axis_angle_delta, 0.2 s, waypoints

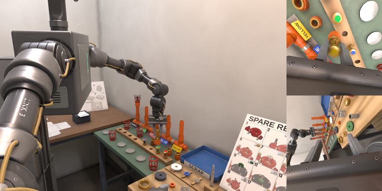R 405 -327 199, 40 82 -41, 3 -46 -89, 66. L 501 310 115, 2 1 -100, -98 19 -1, 28. Base. Camera 268 -837 668, 12 96 -25, 99 -12 1

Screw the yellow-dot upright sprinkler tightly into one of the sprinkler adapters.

right position: -1.3 6.2 -2.0; rotation: -0.06 -0.92 0.39 17.5
left position: -4.6 -4.5 6.0; rotation: -0.03 0.03 1.00 17.5; gripper: 0.0
base: 0.0 0.0 0.0
